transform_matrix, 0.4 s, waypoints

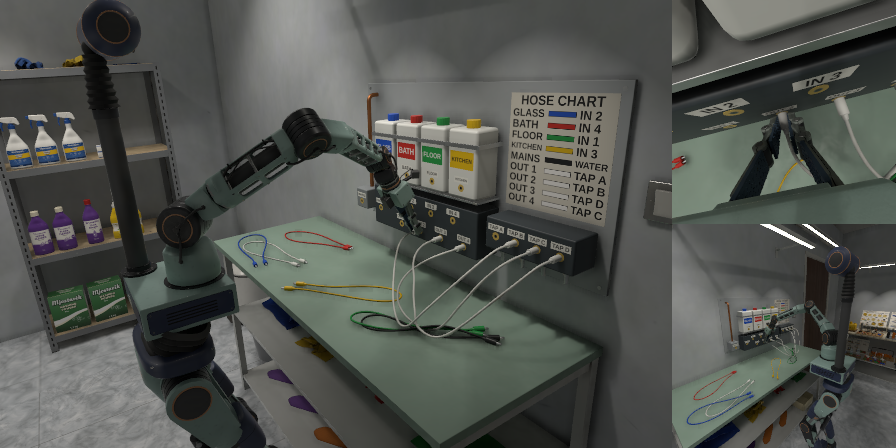R 738 -12 196, 50 0 -87, -1 -100 0, 15. Base. Camera -197 -1106 700, 48 82 -32, 85 -52 -6
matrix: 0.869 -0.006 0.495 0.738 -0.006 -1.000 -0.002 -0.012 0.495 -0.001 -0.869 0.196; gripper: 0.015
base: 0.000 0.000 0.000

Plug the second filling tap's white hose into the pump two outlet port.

matrix: 0.868 -0.007 0.497 0.735 -0.006 -1.000 -0.004 -0.013 0.497 0.000 -0.868 0.198; gripper: 0.030
